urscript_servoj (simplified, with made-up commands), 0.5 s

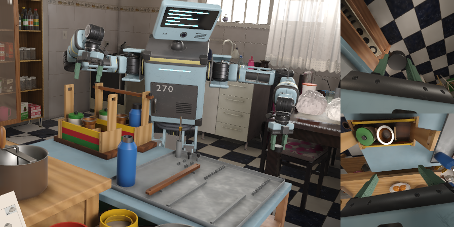R joints 115 60 -59 105 -94 114 -119, 490 -371 1135, 23 -7 -97, 33 94 1, 110. L joints 126 87 -117 100 88 -74 36, 399 538 868, 0 0 -100, -38 93 0, 46. Torso joints 429. Base. Camera 2112 161 1397, -97 -8 -23, -10 99 7
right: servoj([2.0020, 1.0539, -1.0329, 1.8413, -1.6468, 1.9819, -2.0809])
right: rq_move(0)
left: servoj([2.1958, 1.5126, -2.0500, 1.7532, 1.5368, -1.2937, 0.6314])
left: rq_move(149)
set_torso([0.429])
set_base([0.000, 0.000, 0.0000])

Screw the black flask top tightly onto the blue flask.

right: servoj([2.0019, 1.0564, -1.0319, 1.8444, -1.6456, 1.9824, -2.0805])
left: servoj([2.1972, 1.5167, -2.0490, 1.7575, 1.5361, -1.2949, 0.6320])
left: rq_move(172)
set_base([0.025, 0.040, 0.2410])
